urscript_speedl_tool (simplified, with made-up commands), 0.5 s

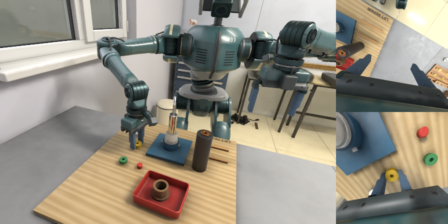R -87 428 575, 0 100 1, -53 1 -85, 33. L 325 226 506, 0 100 0, 100 0 -10, 110. Base. Camera 456, 3 45 89, 100 -7 0

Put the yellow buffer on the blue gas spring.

right: speedl(in_tool([0.006, -0.004, -0.153, 0.00, 0.00, 0.06]), a=5)
right: rq_move(255)
left: speedl(in_tool([0.000, 0.000, 0.000, 0.00, 0.00, 0.00]), a=5)
left: rq_move(0)
set_base([0.000, 0.000, 0.000])
